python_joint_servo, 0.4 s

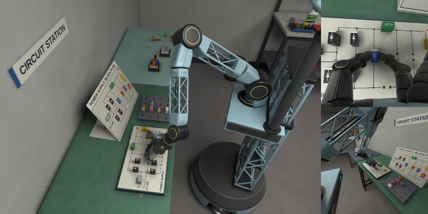R joints -14 55 49 121 69 -59 37, 547 460 38, 58 8 -81, 20 -98 5, 12, tips 0 -19 175, 30 126 156, 0 17 178, -30 126 155. Torso joints 516. Camera 243 1141 1127, 23 -68 -70, -94 -35 2
arm.servo_j([-0.239, 0.954, 0.855, 2.105, 1.196, -1.023, 0.642])
arm.gripper.move(0.012)
arm.move_thumb(0.000, -0.019, 0.175)
arm.move_index(0.030, 0.126, 0.156)
arm.move_middle(0.000, 0.017, 0.178)
arm.move_ring(-0.030, 0.126, 0.155)
torso.move(0.516)

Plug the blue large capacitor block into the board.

arm.servo_j([-0.233, 0.939, 0.863, 2.109, 1.209, -1.018, 0.634])
arm.gripper.move(0.017)
arm.move_thumb(0.000, -0.022, 0.174)
arm.move_middle(0.000, 0.019, 0.177)
arm.move_ring(-0.030, 0.126, 0.156)
